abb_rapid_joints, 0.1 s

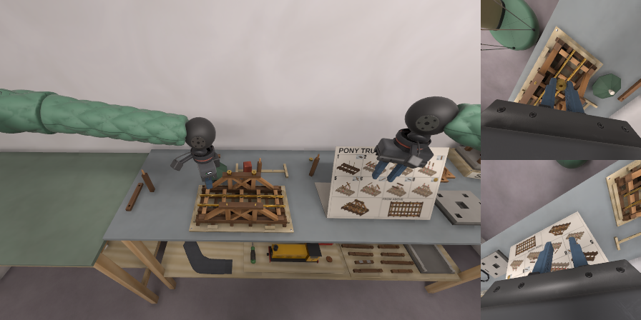R joints 112 82 -115 131 90 -86 63, 545 -430 1162, 0 0 -100, 25 97 0, 32. L joints 96 46 -107 130 84 -77 17, 568 123 1087, 0 0 -100, 93 38 0, 18. Torso joints 834. Base. Head 1 43. Camera 145 -1 1598, 73 2 -69, 3 -100 0
T_ROB_R: MoveAbsJ [112.3,82.3,-114.8,131.2,89.8,-85.8,62.8], vmax, fine, tool0;
T_ROB_R: g_MoveTo 31.9;
T_ROB_L: MoveAbsJ [95.8,45.6,-107.5,129.8,84.3,-77.3,16.5], vmax, fine, tool0;
T_ROB_L: g_MoveTo 18.4;
Set_torso [834.3];
Set_base [0.0,0.0,0.0];
Set_head [1.4,43.0];

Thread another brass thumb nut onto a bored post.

T_ROB_R: MoveAbsJ [112.4,82.2,-115.0,131.2,89.8,-85.7,62.9], vmax, fine, tool0;
T_ROB_L: MoveAbsJ [95.6,42.3,-106.7,129.8,84.7,-77.0,29.3], vmax, fine, tool0;
T_ROB_L: g_MoveTo 0.0;
Set_head [1.3,42.9];
